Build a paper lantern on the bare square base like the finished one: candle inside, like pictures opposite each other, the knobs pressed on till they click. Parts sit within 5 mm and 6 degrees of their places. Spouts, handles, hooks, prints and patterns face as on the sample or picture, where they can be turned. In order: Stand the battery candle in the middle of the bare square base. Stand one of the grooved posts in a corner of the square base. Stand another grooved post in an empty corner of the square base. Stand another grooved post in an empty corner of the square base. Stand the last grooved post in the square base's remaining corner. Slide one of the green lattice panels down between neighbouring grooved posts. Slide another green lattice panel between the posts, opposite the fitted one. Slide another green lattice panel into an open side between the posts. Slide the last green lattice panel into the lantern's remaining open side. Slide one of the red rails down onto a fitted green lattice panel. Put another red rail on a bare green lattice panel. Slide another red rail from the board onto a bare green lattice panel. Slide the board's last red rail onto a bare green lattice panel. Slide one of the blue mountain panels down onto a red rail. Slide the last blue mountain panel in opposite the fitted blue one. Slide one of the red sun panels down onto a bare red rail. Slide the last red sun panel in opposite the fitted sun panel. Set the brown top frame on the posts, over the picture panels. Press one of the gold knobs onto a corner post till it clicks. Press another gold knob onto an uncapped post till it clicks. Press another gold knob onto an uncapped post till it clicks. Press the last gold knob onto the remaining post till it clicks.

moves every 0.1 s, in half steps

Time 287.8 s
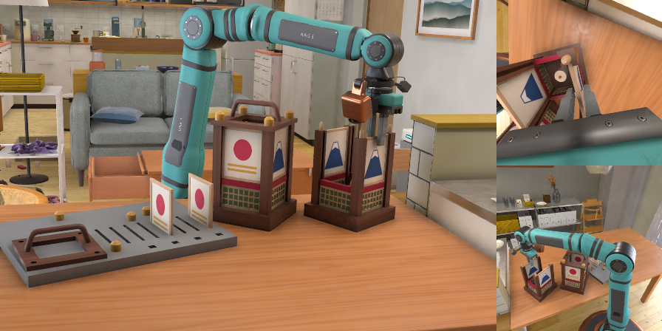C514 R584579636501600500569500428018

hold
hold
R498476500
R496450499
R487420494498496500500
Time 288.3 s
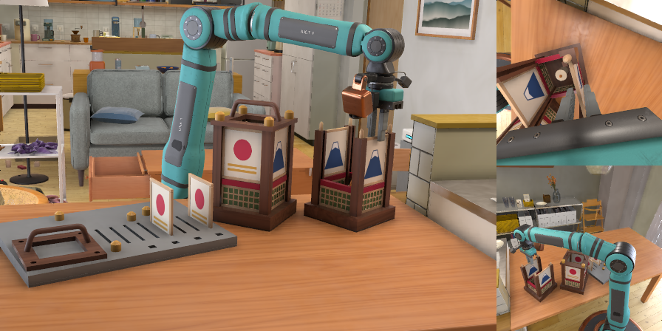C514 R584575635501600500570500428018

R472404487498490500500
R441418468500480500500
R413446449500470500500
R391474435500462500500
